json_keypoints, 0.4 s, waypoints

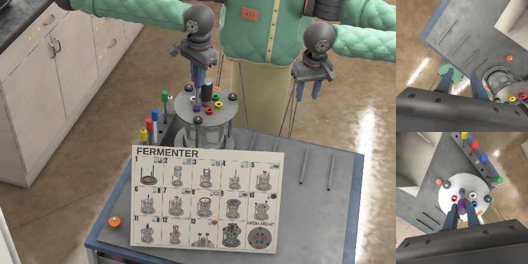R 637 -119 316, 0 0 -100, -53 -85 0, 20. L 588 213 289, 0 0 -100, 46 -89 0, 40. Base. Camera 1897 184 1304, -71 -17 -68, -25 97 2
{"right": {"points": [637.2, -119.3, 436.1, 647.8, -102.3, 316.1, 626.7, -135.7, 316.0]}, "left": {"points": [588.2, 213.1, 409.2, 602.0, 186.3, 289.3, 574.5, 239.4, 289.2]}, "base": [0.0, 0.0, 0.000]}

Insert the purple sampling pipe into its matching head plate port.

{"right": {"points": [637.2, -119.7, 373.2, 642.5, -111.1, 253.3, 631.8, -128.0, 253.2]}, "left": {"points": [588.4, 213.0, 409.2, 602.1, 186.1, 289.3, 574.6, 239.2, 289.1]}}
